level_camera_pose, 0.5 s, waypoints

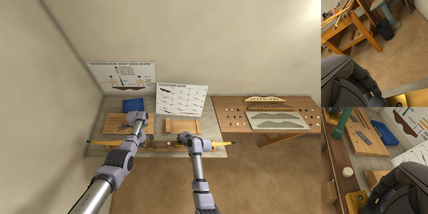R 158 856 233, 0 100 0, -67 0 74, 27, tips 14 25 125, 22 68 125, 5 66 125, -12 43 56, -28 40 51. L -151 856 234, 0 100 0, -33 0 94, 27, tips 17 -25 124, 22 -67 126, 5 -66 125, -12 -42 56, -28 -40 51. Base. Head 0 58. Camera 968, 0 85 53, 100 0 0
R540714308500600500433500574027t500500500i500500500m500500500r500500500l500500500 L462714309500600500467500594027t500500500i500500500m500500500r500500500l500500500 B500500500 E500500

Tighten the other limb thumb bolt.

R539714308500600500411500545041t501493499i500505500m500508500r500499505l500499504 L462714309500600500435500576041t499506500i501493500m500491500r500501505l500501504
